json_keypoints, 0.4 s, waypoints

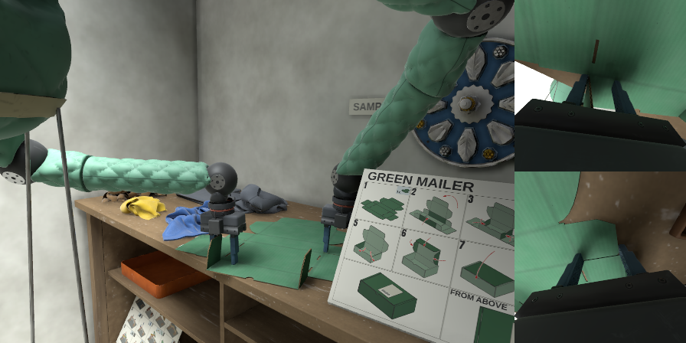R 672 -531 15, 1 6 -100, -19 -98 -6, 65. L 544 -240 14, -1 -6 -100, -19 -98 6, 45. Base. Camera -294 -523 379, 96 23 -15, 23 -97 1
{"right": {"points": [670.0, -538.6, 134.5, 679.4, -489.5, 17.5, 663.7, -572.7, 12.0]}, "left": {"points": [544.8, -232.5, 133.7, 537.3, -271.3, 15.9, 549.8, -207.7, 12.0]}, "base": [0.0, 0.0, 0.000]}

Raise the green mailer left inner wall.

{"right": {"points": [669.8, -541.5, 132.9, 679.4, -491.6, 16.1, 663.7, -575.5, 10.2]}, "left": {"points": [542.3, -221.9, 152.0, 534.2, -261.5, 34.6, 546.4, -198.8, 30.0]}}
